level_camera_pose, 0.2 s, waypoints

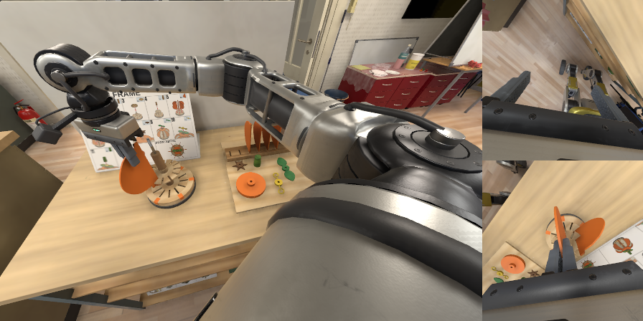R -277 288 288, 0 100 -1, -96 0 28, 3. L -345 201 -105, 0 100 0, 67 0 74, 110. Base. Head -48 45. Camera 503, 0 71 71, 100 0 0
R431572322500600499404500528003 L414550224500600500567500574110 B500500500 E500500

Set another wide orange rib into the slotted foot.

R431577322500600499404500528000
